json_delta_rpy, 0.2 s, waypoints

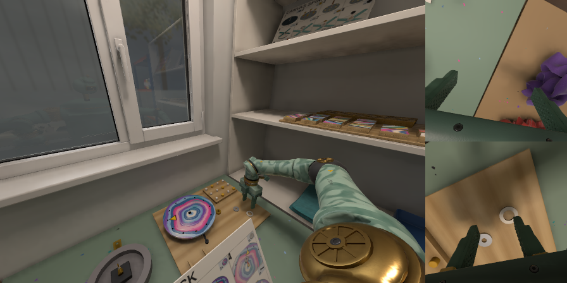R 386 -623 66, 0 1 -100, -94 34 0, 51. L 477 242 213, 0 0 -100, 0 100 0, 110. Base. Camera 145 -70 612, 62 -70 -35, -75 -66 0

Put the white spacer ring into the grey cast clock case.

{"right": {"position": {"x": 0.5, "y": -0.7, "z": -17.8}, "rotation": {"roll": -0.7, "pitch": -0.5, "yaw": -0.1}, "grip": 0.44}, "left": {"position": {"x": -0.4, "y": 0.0, "z": 0.2}}, "base": {"forward": 0.0, "left": -0.1, "turn_left": 0.0}}
